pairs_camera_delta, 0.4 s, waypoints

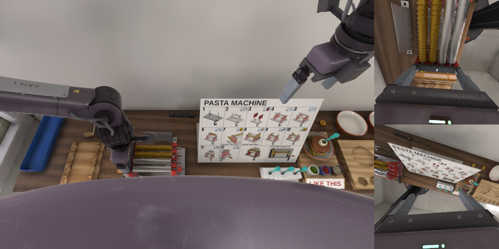R 277 -80 415, 0 45 89, 94 -31 16, 110. L -210 108 643, -11 45 88, 0 89 -46, 101. Base. Head 0 63. Camera 771, 0 -45 -89

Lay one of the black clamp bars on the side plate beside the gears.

R: position x=+0 y=-1 z=+0 rotation rx=+0.1 ry=-0.2 rz=-0.2 | L: position x=+0 y=+3 z=+1 rotation rx=+0.3 ry=-0.2 rz=+0.1 grip=-10 | base forward=+0 left=+0 turn_left=+0.0
